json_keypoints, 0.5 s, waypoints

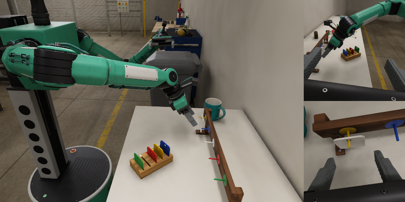R 779 -279 113, 56 3 -83, 4 -100 -1, 67. L 632 84 323, -1 -100 -7, -100 1 -6, 110. Camera 665 -963 550, -7 88 -47, 100 8 0
{"right": {"points": [711.5, -282.6, 211.6, 777.5, -235.4, 113.1, 780.9, -322.6, 112.2]}, "left": {"points": [633.4, 204.0, 331.2, 567.6, 85.1, 318.7, 697.3, 83.5, 326.6]}}

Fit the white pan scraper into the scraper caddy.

{"right": {"points": [746.2, -274.3, 199.0, 814.1, -230.7, 100.0, 813.8, -318.0, 99.8]}, "left": {"points": [633.0, 203.8, 331.4, 567.2, 84.9, 318.9, 696.9, 83.3, 327.0]}}
